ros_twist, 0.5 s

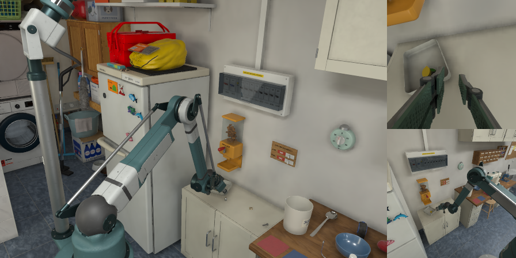R 1048 301 701, 67 20 -72, 2 -97 -25, 32. Camera -298 -848 1845, 63 69 -37, 75 -67 3

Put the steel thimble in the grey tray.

twist: {linear: {x: -0.023, y: -0.046, z: -0.015}, angular: {x: 0.06, y: -0.11, z: -0.06}}
gripper: {position: 0.032}
